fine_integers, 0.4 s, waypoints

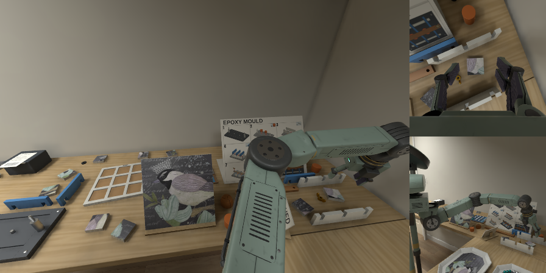R 877 -244 111, 42 2 -91, 17 -98 6, 76. Base. Camera 237 42 526, 78 41 -47, 46 -89 0
87705,-24385,11114,30380,2858,6707,7610,0,0,0

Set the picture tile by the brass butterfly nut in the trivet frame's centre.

88015,-24159,2972,30939,3718,7058,7610,-4,2,0
